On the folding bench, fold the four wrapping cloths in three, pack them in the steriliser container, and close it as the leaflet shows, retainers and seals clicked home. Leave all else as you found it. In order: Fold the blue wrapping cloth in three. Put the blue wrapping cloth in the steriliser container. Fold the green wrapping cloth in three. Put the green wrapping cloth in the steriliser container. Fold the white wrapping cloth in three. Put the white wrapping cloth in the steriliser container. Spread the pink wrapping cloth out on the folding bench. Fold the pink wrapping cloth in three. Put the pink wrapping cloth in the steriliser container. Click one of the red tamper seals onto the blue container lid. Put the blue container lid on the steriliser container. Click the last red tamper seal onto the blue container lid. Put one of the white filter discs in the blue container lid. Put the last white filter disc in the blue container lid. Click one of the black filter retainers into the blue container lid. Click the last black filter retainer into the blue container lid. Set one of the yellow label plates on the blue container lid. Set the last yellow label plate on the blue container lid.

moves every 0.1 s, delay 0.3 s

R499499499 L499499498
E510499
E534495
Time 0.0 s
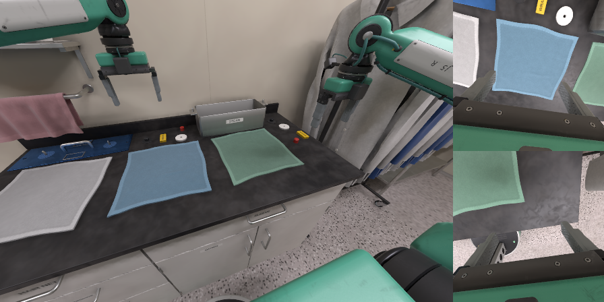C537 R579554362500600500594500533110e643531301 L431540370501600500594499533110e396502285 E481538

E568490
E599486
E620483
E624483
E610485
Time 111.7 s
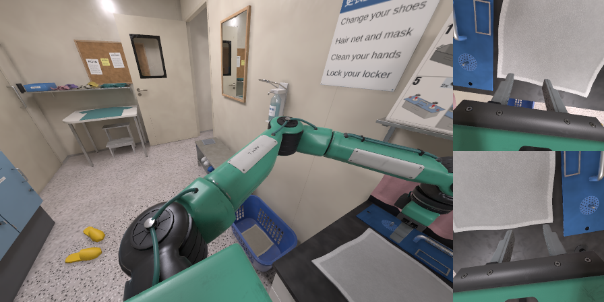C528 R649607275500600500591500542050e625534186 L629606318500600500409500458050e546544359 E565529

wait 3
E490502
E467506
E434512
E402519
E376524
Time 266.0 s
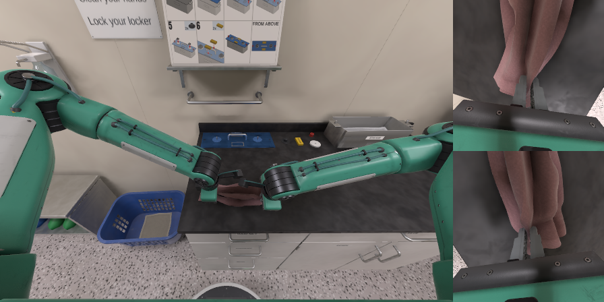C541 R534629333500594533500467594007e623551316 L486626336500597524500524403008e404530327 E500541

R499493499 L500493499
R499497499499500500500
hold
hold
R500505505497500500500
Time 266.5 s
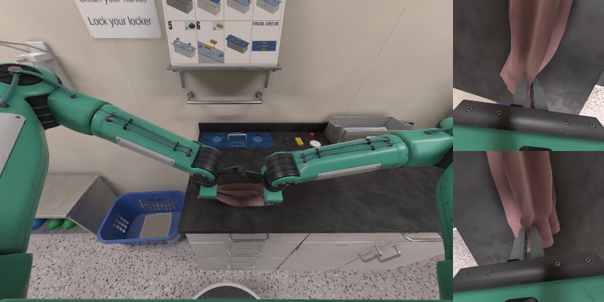C541 R534624333500596527500473596006e624548316 L486622335500597524501524403008e403528326 E500541

R500510510495500500500
R500511509495500500500
R500510505497500500505
R500506501
R500503498500500500509
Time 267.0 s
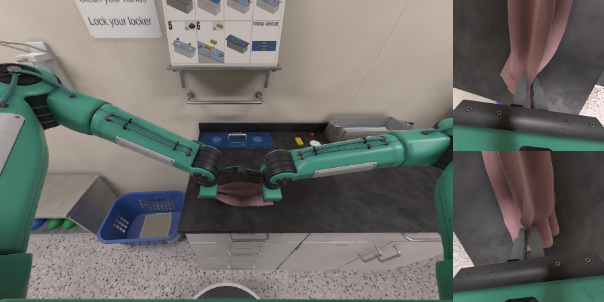C541 R534627336500597523500477597006e624550316 L486622335500597524501524403008e403528326 E500541

hold
R500500499500500500508
R500500498
R500500497500500500508
R499500497
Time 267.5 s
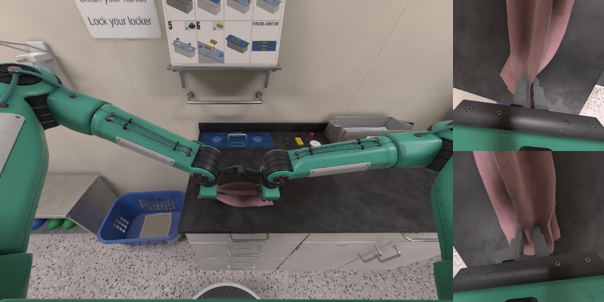C541 R534629337500598521500479598024e624551316 L486622335500597524501524403008e403528326 E500541

R499499497500500500508
hold
R500500498
R500501498
R500502498
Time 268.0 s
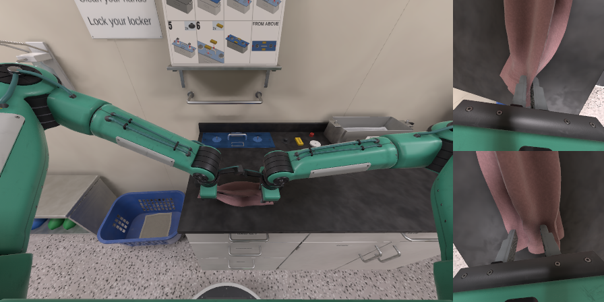C541 R534629336500598521500479598040e624551316 L486622335500597524501524403008e403528326 E500541

hold
hold
hold
R499495499505500500500
R499492499509500500510
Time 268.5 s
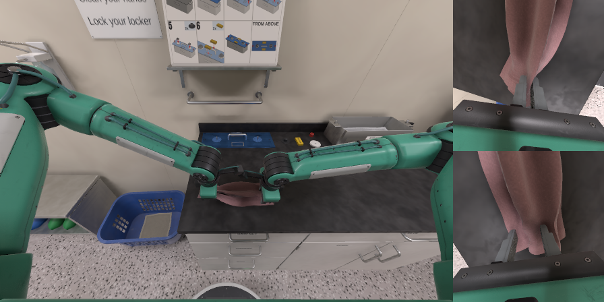C541 R534630335500598521500479598040e624551316 L486622335500597524501524403008e403528326 E500541

R499493500e497493501
R499495503502500500510e497494501
R499497505e500499500
R500499504
R500501502498500500500
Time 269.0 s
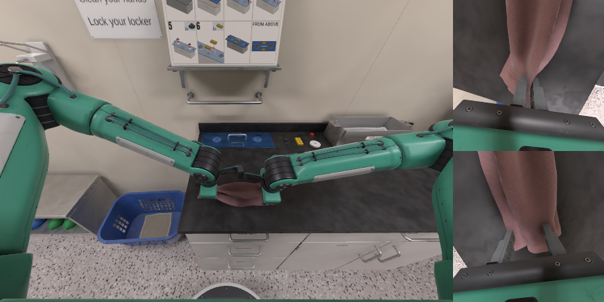C541 R534628336500596529500471596060e624549316 L486622335500597524501524403008e403528326 E500541

R500504500495500500500
R500506500494500500500
R499505500494500500500
R499503499496500500500
hold
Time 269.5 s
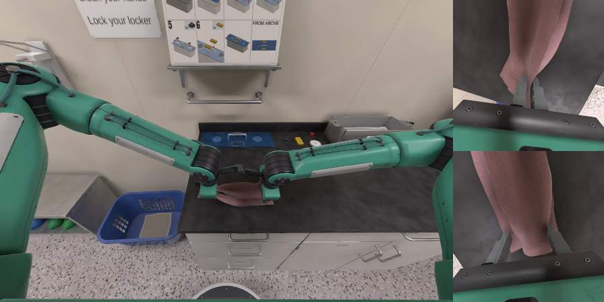C541 R534629338500597523500477597060e624550316 L486621335500597524501524403008e403527326 E500541

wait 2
R500500500
R501501500
R501501500
R500501500
R500501499501501499496
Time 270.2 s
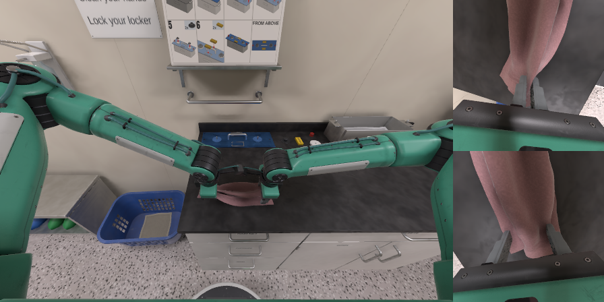C541 R534630338500598520499480598060e623550317 L486621335500597524501524403008e403527326 E500541

R500501498
R500501498501500500496
R500502497
R500502496502500500496
hold
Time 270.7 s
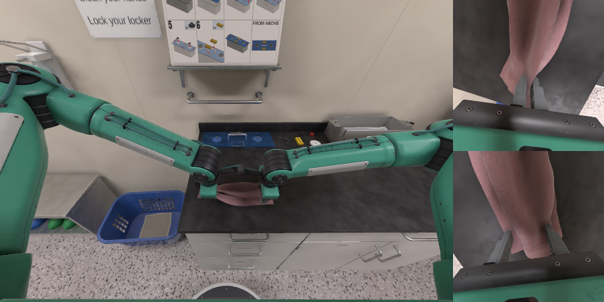C541 R534630338500598521500479598052e623550317 L486621335500597524501524403008e403527326 E500541

R500502496501500500496
R500502496501500500500
R500502496501500500496
R500503496501500499500
R500502497501500499500
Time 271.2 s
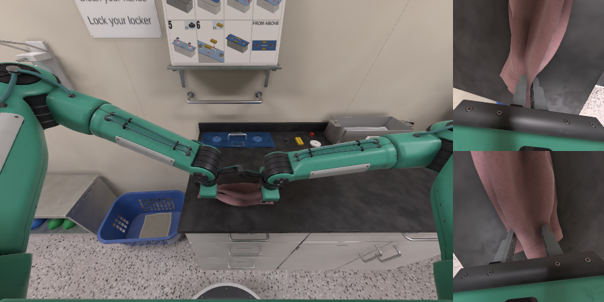C541 R534630337500597523500477597043e624551316 L486621335500597524501524403008e403527326 E500541

R500502497
hold
hold
hold
R500502498500500501500
R500503498500499501496
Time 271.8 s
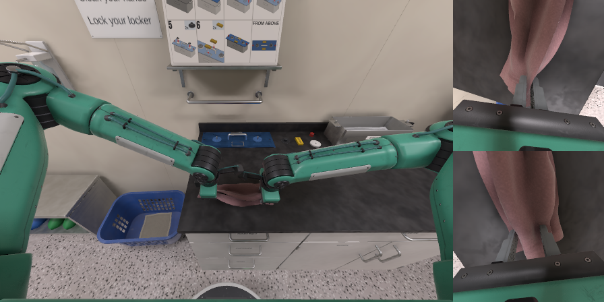C541 R534630336500597524500476597039e623551317 L486621335500597524501524403008e403527326 E500541

R500503499
R500502500501500500496
R500502501
R500502501502500499496
R499502502503500499500
R499501501503500500495
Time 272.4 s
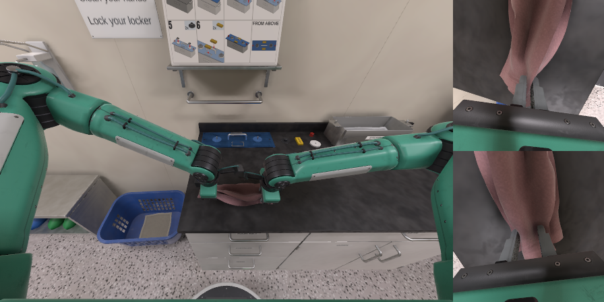C541 R534630336499597525500475597031e624551316 L486621335500597524501524403008e403527326 E500541

R500502501503500500500
R500502501503500500496
R500502502
R500501502502500500496
R500502502503500500500
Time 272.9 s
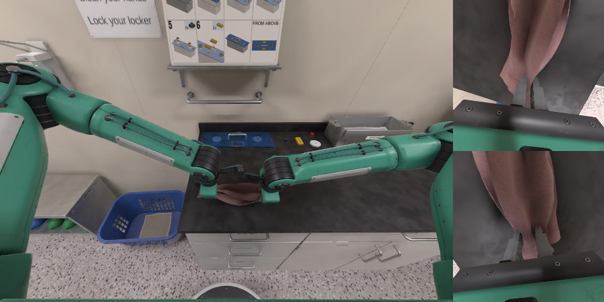C541 R534630337500596529499471596019e624552317 L486621335500597524501524403008e403527326 E500541

R500502501503500500495
R500502501503500500500
R500502501502500500497
hold
R500501501500501500495
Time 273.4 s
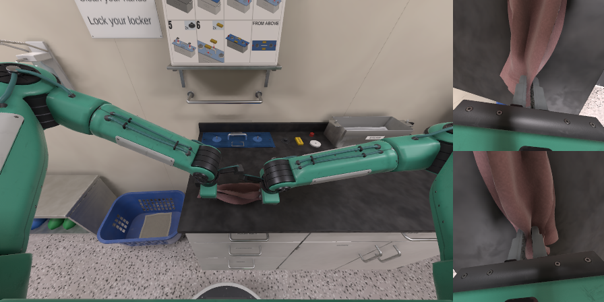C541 R534631338499594533499467594012e624552317 L486621335500597524501524403008e403527326 E500541

R500501501500501500495
R500502500
hold
hold
hold
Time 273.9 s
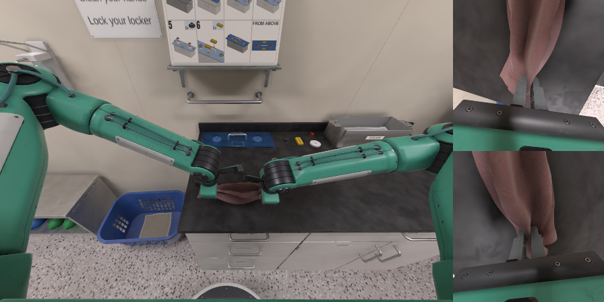C541 R534631338499594534500466594009e624552317 L486621335500597524501524403008e403527326 E500541

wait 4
R500494500498500500500 L500498501
R500486500496500499500 L500497502501501499500
R500482500495500499500 L499496503
R499481500495500500500 L499495503
R500481503496500500500 L499491505500500500500
R500481505497500500500 L500487508499500500500
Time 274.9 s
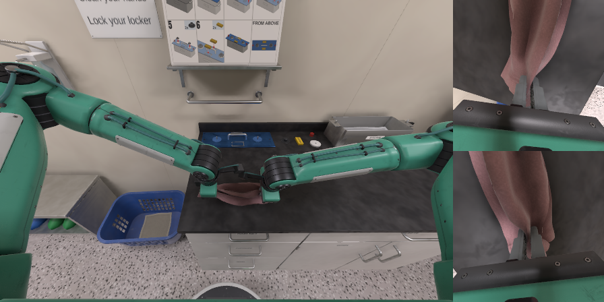C541 R534627339500595531500469595008e624549316 L486621336500597524500524403008e402527325 E500541

R500481507497500500500 L500484509
R500482507497500500500 L500484509499500500500
R500482506497500500500e499489499 L500484509499500500500e499492497
R500483506497500500500 L499485508499500500500
R500489504 L499490505499500500500
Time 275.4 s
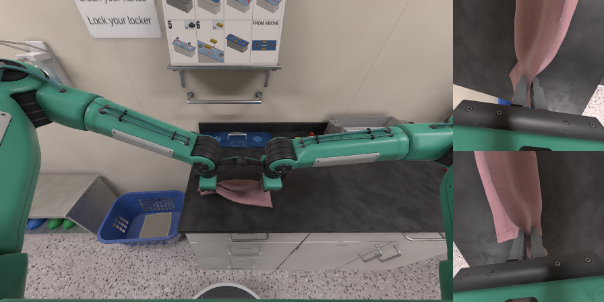C541 R534617341500597524500476597008e625544315 L485615340501597523500523403008e400524324 E500541

R499496501499500500500
R499499499 L500499499
hold
hold
hold
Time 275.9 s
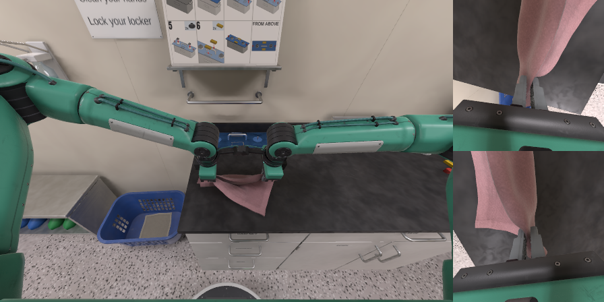C541 R534612344500598521499479598008e624542314 L485611343501598521500521402008e400523323 E500541

hold
hold
hold
R500499499
R500501498 L500501498
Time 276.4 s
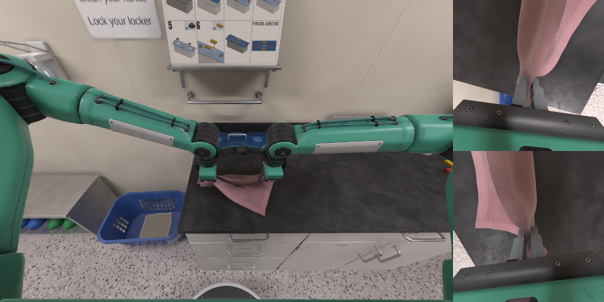C541 R534612344500598521499479598008e624542314 L485610343501598521500521402008e400523323 E500541

R500506495502500500500 L500507496502500500500
R500511492504500500500 L500513493504500500500
R500513489505500500500 L500514490506500500500
R499512487506500500500 L500513487507500500500
R499512486507500500500 L500512486507500500500
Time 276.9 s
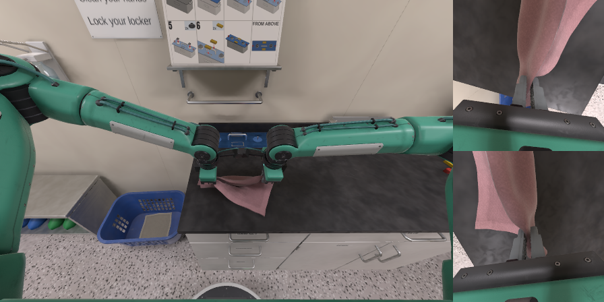C541 R535615342500597524499476597008e625543314 L486614342500597524500524403008e401524324 E500541

R500512485507500500500 L499511486507500500500e510502504
R500512486508500500500 L499511486508500500500
R499511486509500500500 L500511486510500500500
R499511486510500500500e494510505 L500511485510500500500
R500510486510500500500e494509505 L500510485509500500500
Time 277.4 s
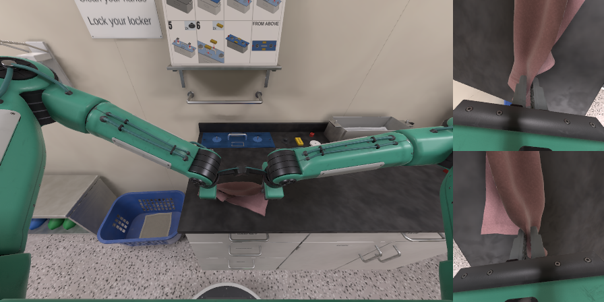C541 R535622335500593536500464593008e625548315 L486620335500593536500536407008e405525326 E500541

R500509485509500500500 L499509485509500500500
R500507485508501500504 L500507486509500500505
R499504490505500500500 L500503490
R499501495502500499506 L499501495502500500505
R499499498 L499499498
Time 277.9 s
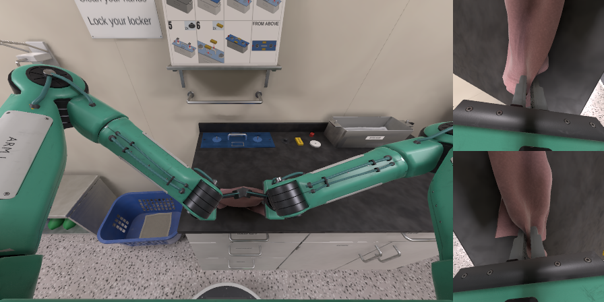C541 R535627328500586551500449586013e622553318 L486626328500586552500552414013e414530330 E500541

R499498498500500500509 L499499498500500500510
R500498498 L500499497
R500498497499500500504 L500498497499500500504
R500494495496500500500 L499494495496500500500
R499490493493500500504 L499490493493500500504
